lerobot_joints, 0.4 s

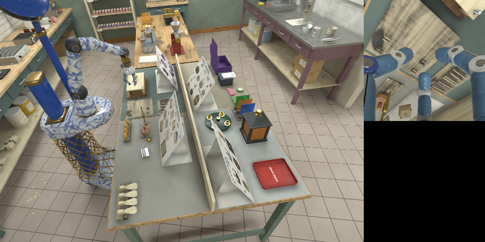R joints 7 11 35 114 -9 56 23, 413 153 205, 3 -1 -100, 99 16 3, 33, tips 0 -25 147, 22 12 146, -21 13 146. Torso joints 577. Base. Camera 652 -1268 1095, 6 72 -70, 99 -14 -6
{"j1.pos": 7.3, "j2.pos": 11.0, "j3.pos": 34.9, "j4.pos": 114.2, "j5.pos": -8.9, "j6.pos": 55.9, "j7.pos": 22.8, "grip.pos": 23, "thumb_x.pos": 0.0, "thumb_y.pos": -24.7, "thumb_z.pos": 146.8, "index_x.pos": 21.5, "index_y.pos": 12.2, "index_z.pos": 146.3, "middle_x.pos": -21.2, "middle_y.pos": 12.6, "middle_z.pos": 146.5, "t1.pos": 577.3, "forward.pos": 0.0, "left.pos": 0.0, "turn_left.pos": 0.0}

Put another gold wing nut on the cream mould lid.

{"j1.pos": 20.0, "j2.pos": 4.0, "j3.pos": 30.8, "j4.pos": 115.1, "j5.pos": -3.4, "j6.pos": 61.1, "j7.pos": -15.0, "grip.pos": 24, "thumb_x.pos": 0.0, "thumb_y.pos": -24.7, "thumb_z.pos": 146.9, "index_x.pos": 21.5, "index_y.pos": 12.5, "index_z.pos": 146.4, "middle_x.pos": -21.8, "middle_y.pos": 12.7, "middle_z.pos": 146.6, "t1.pos": 577.3, "forward.pos": 0.0, "left.pos": 0.0, "turn_left.pos": 0.0}
